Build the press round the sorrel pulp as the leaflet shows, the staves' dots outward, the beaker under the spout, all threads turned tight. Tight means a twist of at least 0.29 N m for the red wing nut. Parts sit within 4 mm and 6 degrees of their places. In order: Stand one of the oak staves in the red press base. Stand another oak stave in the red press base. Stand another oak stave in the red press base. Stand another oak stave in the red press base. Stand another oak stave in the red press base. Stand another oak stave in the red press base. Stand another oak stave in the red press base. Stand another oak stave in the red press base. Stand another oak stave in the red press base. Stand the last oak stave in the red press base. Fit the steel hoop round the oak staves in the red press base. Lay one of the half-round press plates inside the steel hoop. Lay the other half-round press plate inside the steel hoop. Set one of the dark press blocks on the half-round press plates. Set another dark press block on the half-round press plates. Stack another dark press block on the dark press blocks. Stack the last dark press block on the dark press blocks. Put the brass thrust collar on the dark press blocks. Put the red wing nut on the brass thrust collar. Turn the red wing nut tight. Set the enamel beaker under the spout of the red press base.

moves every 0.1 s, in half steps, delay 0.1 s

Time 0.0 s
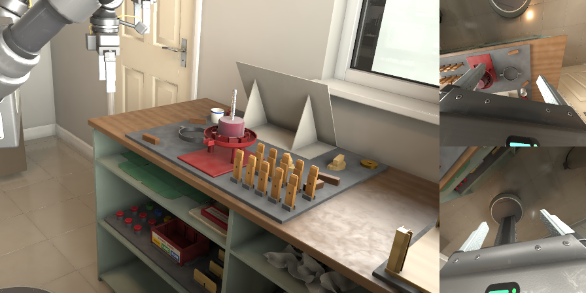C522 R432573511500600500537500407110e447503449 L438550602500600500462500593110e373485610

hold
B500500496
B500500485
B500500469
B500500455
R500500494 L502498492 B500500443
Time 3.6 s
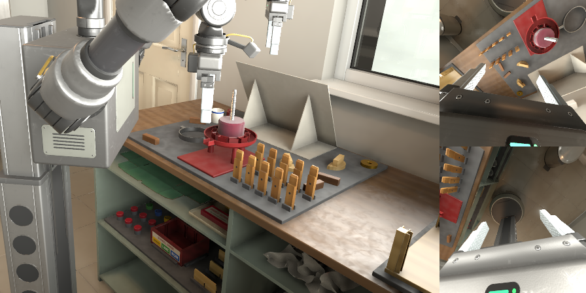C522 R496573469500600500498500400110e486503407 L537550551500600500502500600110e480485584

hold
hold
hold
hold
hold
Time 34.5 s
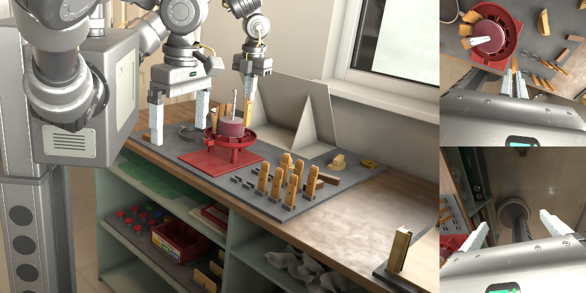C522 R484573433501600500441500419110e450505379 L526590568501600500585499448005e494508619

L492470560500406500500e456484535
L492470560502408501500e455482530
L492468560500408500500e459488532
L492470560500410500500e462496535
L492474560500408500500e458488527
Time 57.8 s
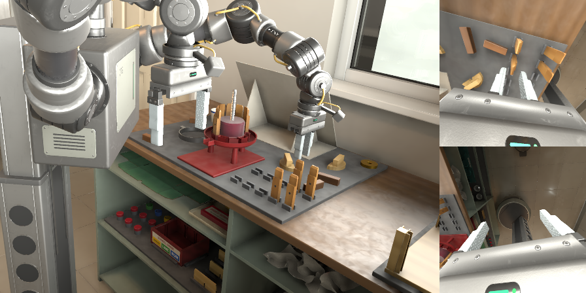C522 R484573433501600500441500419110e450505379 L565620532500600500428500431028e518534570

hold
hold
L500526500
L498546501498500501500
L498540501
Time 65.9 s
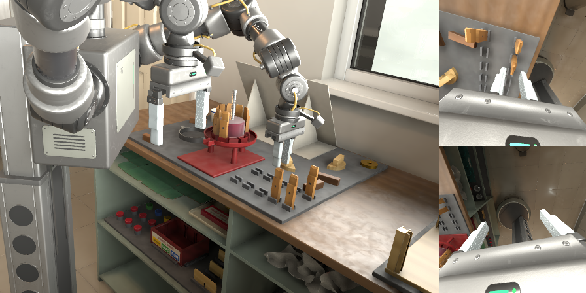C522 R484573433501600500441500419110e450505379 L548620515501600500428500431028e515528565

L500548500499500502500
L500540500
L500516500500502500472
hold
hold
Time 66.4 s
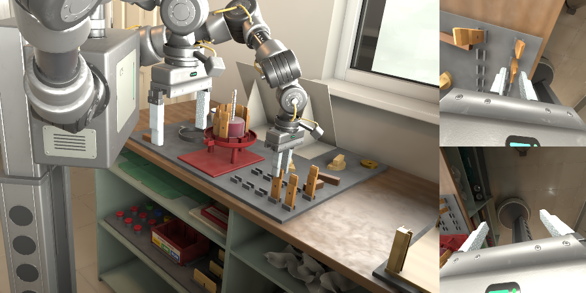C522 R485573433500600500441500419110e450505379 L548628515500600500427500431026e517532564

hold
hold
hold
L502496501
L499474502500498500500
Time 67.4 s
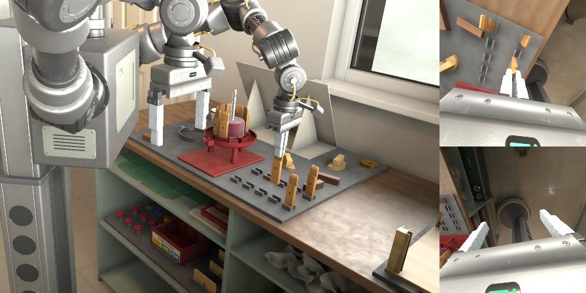C522 R484573433501600500441500419110e450506379 L546612523500600500449500414005e514522577

L476478595499416502500
L474482593501416502500
L474484593502416501500e481492590
L474484594502414501500e470480587
L474482594500414500500e464484585
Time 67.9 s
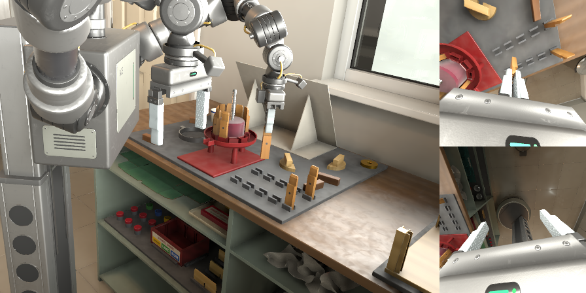C522 R484573433500600500441500419110e450505379 L539606548500600500524500403005e509519603

L476482593499416502500e462490585
L476484593499416502500e454482576
L476484593501416502500e453484574
L475482589502418501500e455496574
L478486581502426501500e459506567
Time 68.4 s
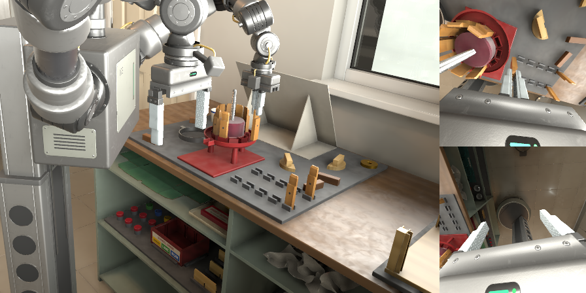C522 R484573433500600500441500419110e450505379 L533602571500600499582500442005e499516621

L483500562502446501500e470510550
L491512537499466502500
L495514515500484500500
L499512504
hold
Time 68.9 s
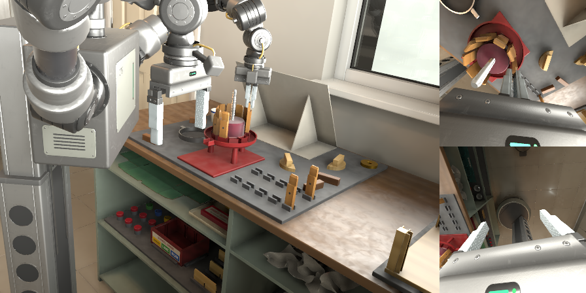C522 R484573433501600500441500419110e450505379 L529602585500600500598500482005e492519632

hold
hold
L500500500
L501504498
L501510498
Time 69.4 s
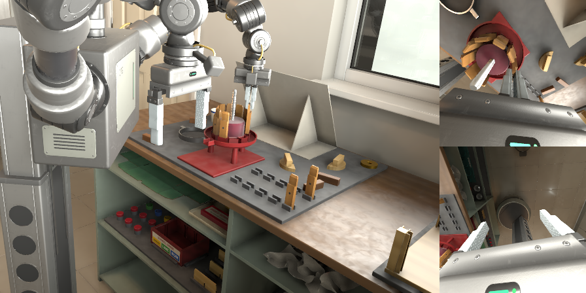C522 R484573433501600500441500419110e450505379 L529603585500600500598500482005e493519633

L498512499
L498510501
L499510502
L500512500
L500512500
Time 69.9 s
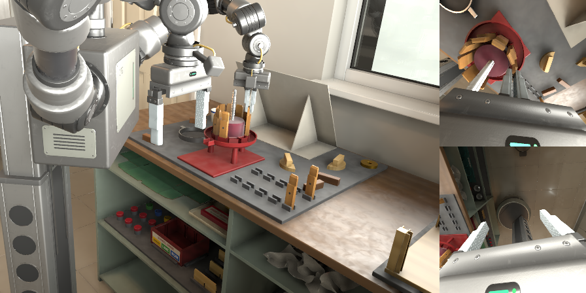C522 R484573433501600500441500419110e450505379 L529607585500600500598500482005e494521633

L500512500
L500512500
L498510499
L498508499
hold
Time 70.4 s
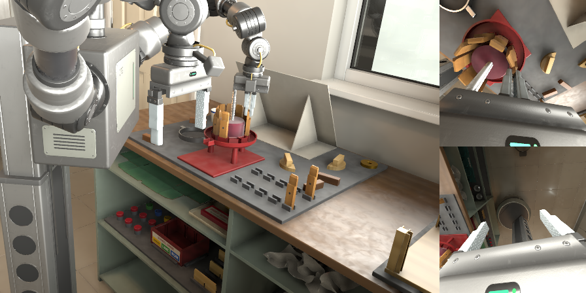C522 R484573433501600500441500419110e450505379 L529609585501600500598499482005e495522633

hold
hold
L502500501500500500500
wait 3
L500500500500500500510
hold
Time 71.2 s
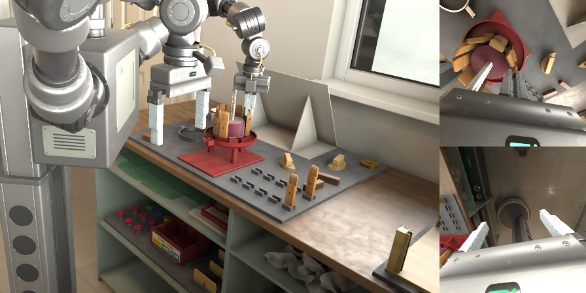C522 R484573433501600500441500419110e450505379 L529609585501600500598499482005e495522633

hold
hold
L498498499
L498474499
L501446498500502500500e480460490
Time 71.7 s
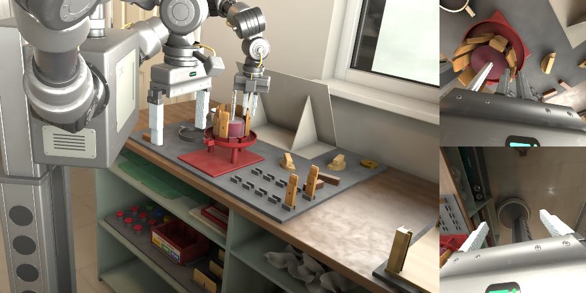C522 R484573433501600500441500419110e450505379 L529609585501600500598499482015e495522633

L512422481500518500500e479434465
L527416460500540500513e492434443
L544452436500562500500e520462427
L557500421500578500500e544490415
L561532416500584500500e554506410
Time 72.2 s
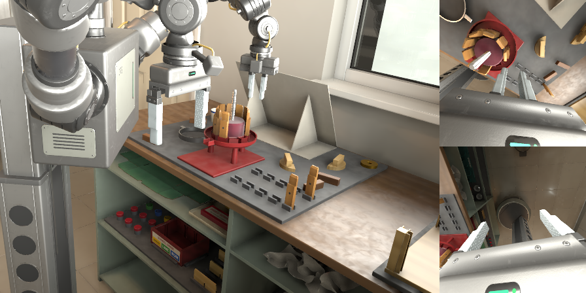C522 R484573433501600500441500419110e450505379 L536593575501600500586499449028e496510617

L561540416500586500500
L561540416500586500500
L559540413498588499500
L559542413499586498500
L561544414499588498500e537540396
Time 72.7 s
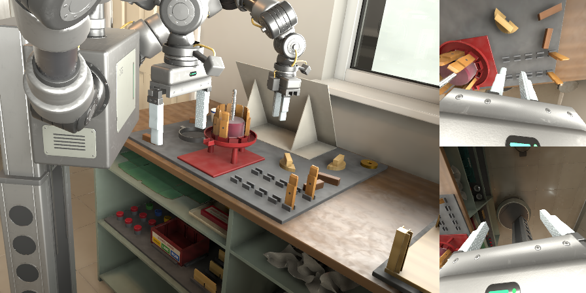C522 R484573433501600500441500419110e450505379 L551602554499600500531500405028e507514596

L563542415501588498500e536552394
L563542417501586498500e530562392
L558540417499584498500e523566388
L555540421498580499500e514576385
L541540441501560498500e507570408
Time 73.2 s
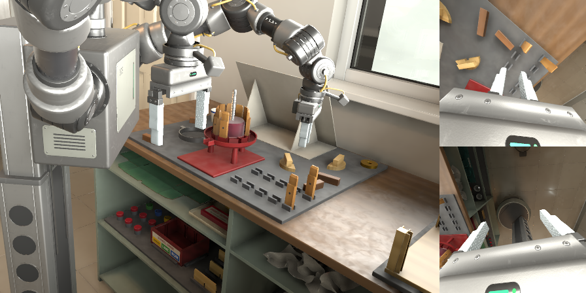C522 R484573433501600500441500419110e450505379 L569613529499600500446499416028e516532560

L525538464501536498500
L513528485499516498500
L505516497
L501508502500500500500
hold
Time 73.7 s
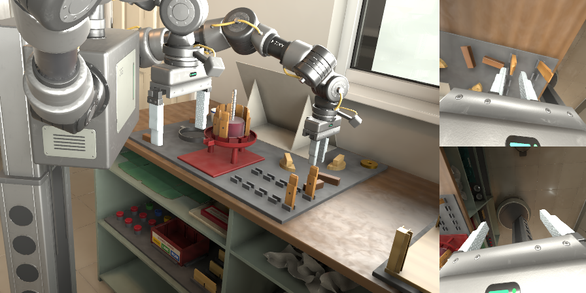C522 R484573433501600500441500419110e450505379 L574620522500600500428500431028e516539553

hold
hold
L499524502
L497544503499500498500
L499536502e511524514
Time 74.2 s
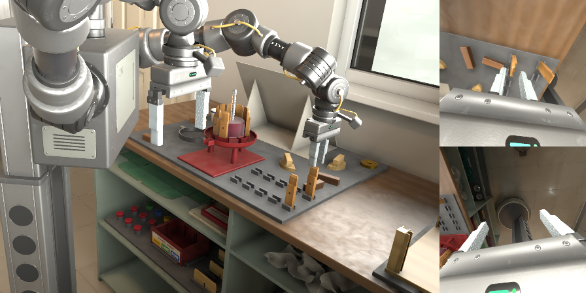C522 R484573433501600500441500419110e450505379 L574623522500600500428500431028e517541552

L499514502500500500472e507520506
L500504500e502512499
hold
hold
hold
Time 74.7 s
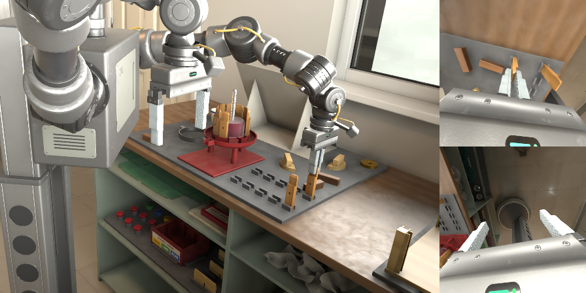C522 R484573433501600500441500419110e450505379 L574628523500600500428500431006e518545554

hold
L500494500
L500472500
L497444503
L483418516500494500500
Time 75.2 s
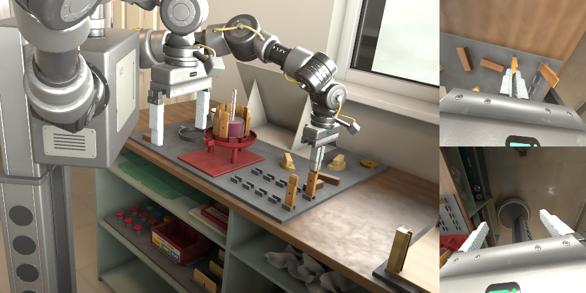C522 R484573433500600500441500419110e450505379 L574622523500600500428500431005e517541554

L463408533500484500500
L439426557499470502500
L421452576499462502500e488432636
L411472588499456502500e481446647
L406482589499454502500e471456638
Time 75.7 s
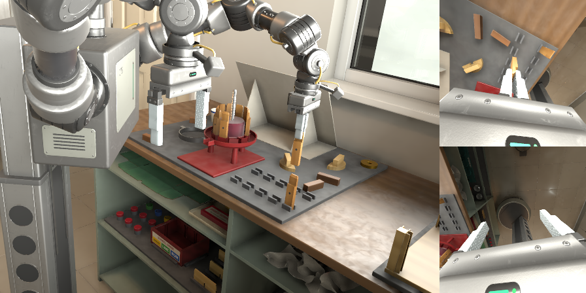C522 R484573433500600500441500419110e450505379 L560606536501600500446501416005e515525574

L405488588499454502500e464466625
L405488586499454502500e460476618
L405488586499454502500e457486615
L407488587501454502500e448480603
L410490586501456504500e439476592
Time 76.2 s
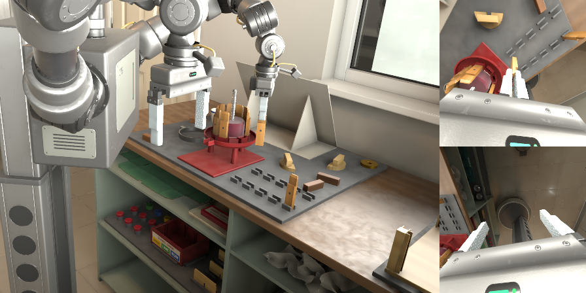C522 R484573433500600500441500419110e450505379 L532602561502600500489500401005e502516614

L414492578499458504500e439484586
L435502558499468502500e458500565
L460514536501480502500
L485518516
L497514503
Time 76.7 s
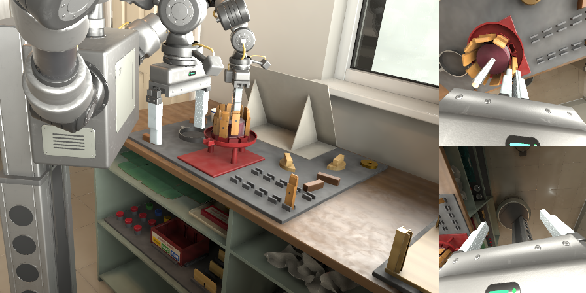C522 R484573433501600500441500419110e450505379 L518603574500600500513500401005e493515628

hold
hold
hold
hold
hold
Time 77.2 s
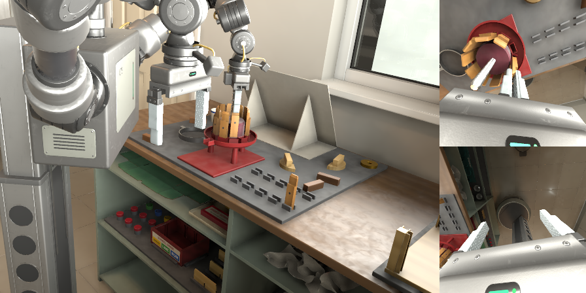C522 R484573433501600500441500419110e450505379 L518604574500600500513500401005e493515628

hold
L500500500
L500504500
L500510500
L500512500
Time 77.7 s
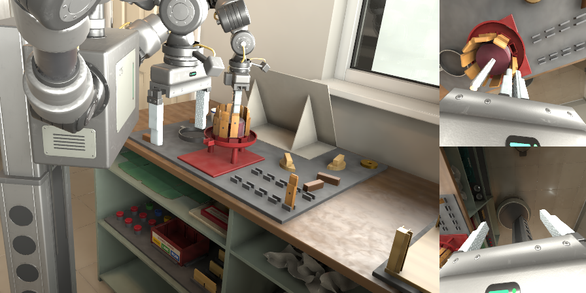C522 R484573433501600500441500419110e450505379 L518605574500600500513500401005e494516628

L500512500
L500512500
L500512500
L500510500
L500510500
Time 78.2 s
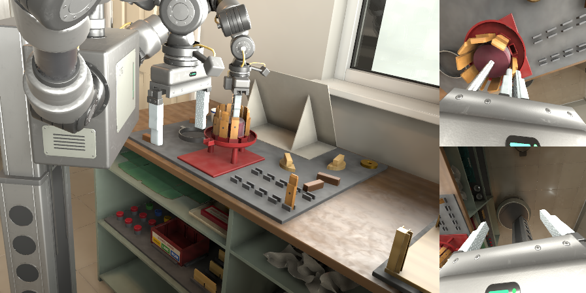C522 R484573433501600500441500419110e450505379 L518608574500600500513500401005e495518628

L500512500
L500512500
hold
hold
hold
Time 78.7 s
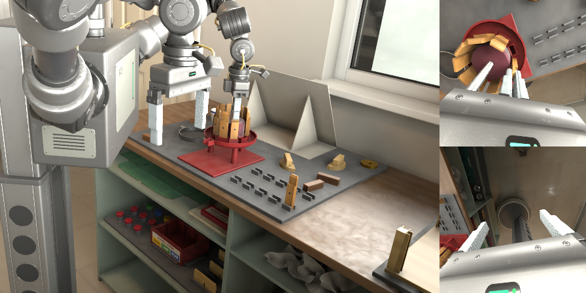C522 R484573433501600500441500419110e450505379 L518609574500600500513500401005e496519628

L502500501
hold
hold
hold
L500500500501500498510
hold
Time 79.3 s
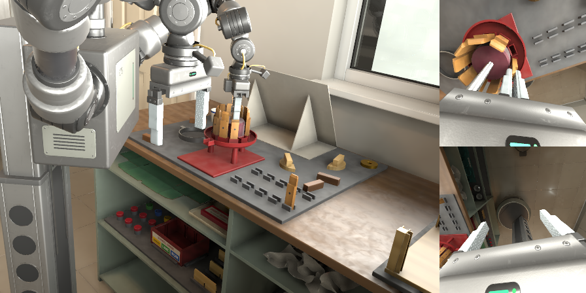C522 R484573433501600500441500419110e450505379 L518609574500600500513500401005e496519628

hold
hold
L500498500
L500474500
L501444498
L511422478500508500500
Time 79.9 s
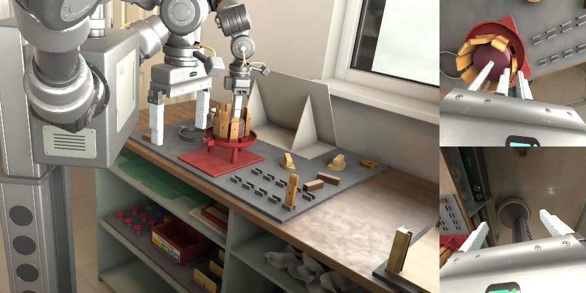C522 R484573433500600500441500419110e450505379 L518603574501600500513500401015e494516628

L525420451500520500513
L543458421500530500500e524466420
L558508398500538500500e552492397
L564538390502544501500e564514385
L564548390500544500500e560524382
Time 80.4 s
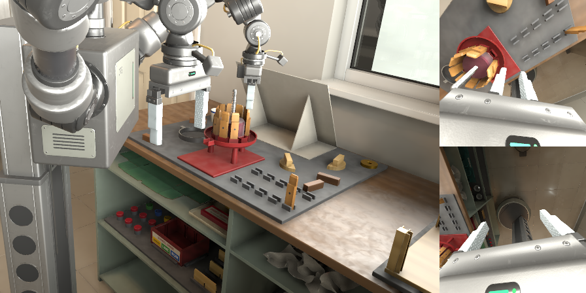C522 R484573433501600500441500419110e450505379 L528595556500600500489500401028e498509613

L563550389498544499500
L559548393499542498500
L559548393501542498500
L563548389501544498500
L562548391498544499500
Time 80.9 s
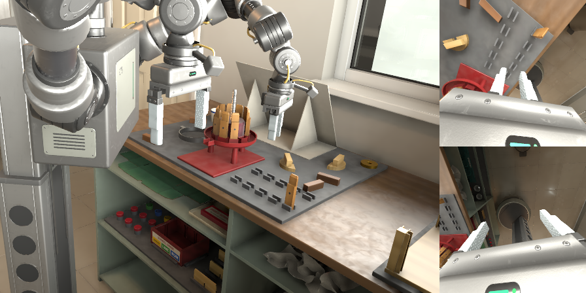C522 R484573433501600500441500419110e450505379 L547609524500600500447500415028e512520573

L558546398498540499500
L544544423499530498500
L527540452499520496500
L515530479499510498500
L505518497
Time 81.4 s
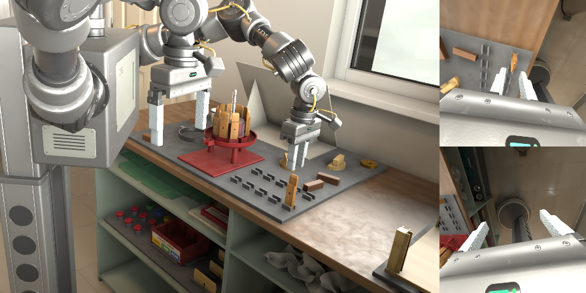C522 R484573433501600500441500419110e450505379 L557619506500600500428500431028e513531551

hold
hold
hold
L500526500
L500550500502500501500e512540495
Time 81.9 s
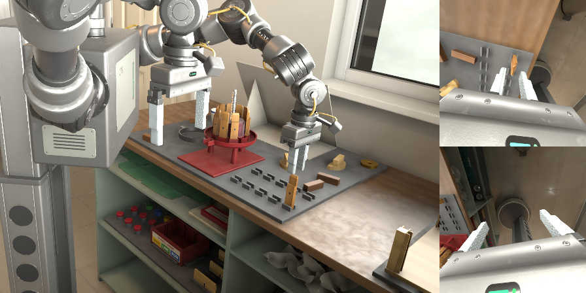C522 R484573433501600500441500419110e450505379 L557621506500600499428500431028e514532551

L500542500502500501500
L502516501500500500472
L500502500
L498500501
hold
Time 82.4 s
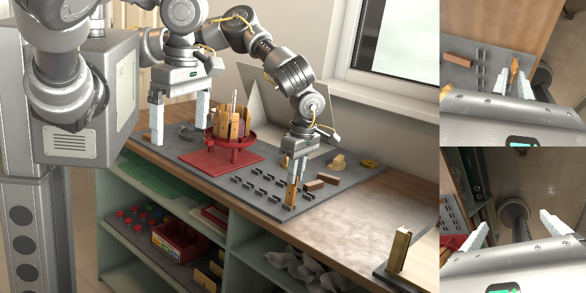C522 R484573433501600500441500419110e450505379 L557628506500600500428500431007e515537551

hold
hold
L500494500
L499472502501498498500
L497446510501494498500
L486428533500480500500
